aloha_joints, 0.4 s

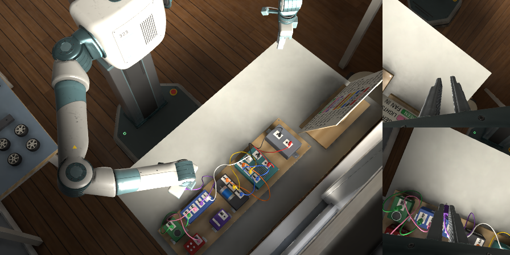R joints 93 39 -113 100 -87 73 -135, 576 -232 134, -12 -3 -99, -26 97 0, 12. L joints 99 84 -107 124 86 -83 85, 426 474 213, 0 0 -100, -71 71 0, 21. Torso joints 800. Base. Camera 937 -375 1589, -33 21 -92, 68 73 -7
[1.732, 1.471, -1.870, 2.163, 1.506, -1.442, 1.479, 0.16, 1.618, 0.673, -1.981, 1.747, -1.515, 1.273, -2.362, 0.09, 0.800, 0.000, 0.000, 0.000]

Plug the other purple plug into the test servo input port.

[1.732, 1.471, -1.870, 2.163, 1.507, -1.444, 1.479, 0.16, 1.612, 0.668, -1.959, 1.779, -1.927, 1.055, -1.994, 0.00, 0.798, 0.000, 0.000, 0.000]
